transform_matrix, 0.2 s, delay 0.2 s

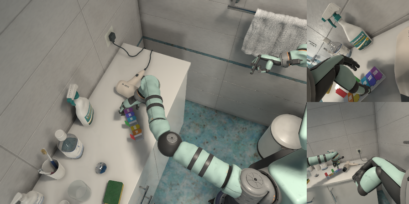R 487 -34 260, -19 84 -51, 95 28 10, 0, tips 18 37 68, 15 40 104, 5 37 63. L 647 479 73, 0 9 -100, -4 -100 -9, 57, tips 13 -4 105, 18 -74 106, 3 -74 105. Camera 29 556 1195, 47 -15 -87, -40 -91 -6
right matrix: -0.228 0.955 -0.191 0.487 0.470 0.280 0.837 -0.034 0.853 0.101 -0.512 0.260; gripper: 0.000; thumb: 0.018 0.037 0.068; index: 0.015 0.040 0.104; middle: 0.005 0.037 0.063
left matrix: 0.999 -0.042 -0.001 0.647 -0.041 -0.995 0.086 0.479 -0.004 -0.086 -0.996 0.073; gripper: 0.057; thumb: 0.013 -0.004 0.105; index: 0.018 -0.074 0.106; middle: 0.003 -0.074 0.105

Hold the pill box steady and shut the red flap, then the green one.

right matrix: -0.229 0.955 -0.190 0.487 0.470 0.279 0.837 -0.034 0.852 0.102 -0.513 0.260; thumb: 0.018 0.038 0.068; index: 0.014 0.039 0.105; middle: 0.005 0.036 0.063
left matrix: 1.000 -0.031 0.004 0.650 -0.031 -0.996 0.085 0.485 0.001 -0.085 -0.996 0.023; thumb: 0.013 -0.005 0.105; middle: 0.003 -0.075 0.105
